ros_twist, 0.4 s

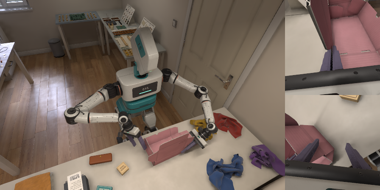R 422 -173 61, 42 24 -87, -76 -43 -49, 90. L 569 91 34, 0 -80 -60, -100 0 0, 3. Base. Camera 895 -398 1054, -65 32 -69, 43 90 2

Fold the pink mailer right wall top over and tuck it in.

right_twist: {linear: {x: -0.011, y: 0.075, z: 0.032}, angular: {x: -0.05, y: 0.27, z: -1.45}}
right_gripper: {position: 0.090}
left_twist: {linear: {x: 0.000, y: 0.000, z: 0.000}, angular: {x: 0.00, y: 0.00, z: 0.00}}
left_gripper: {position: 0.000}
cmd_vel: {linear: {x: 0.000, y: 0.000}, angular: {z: 0.000}}
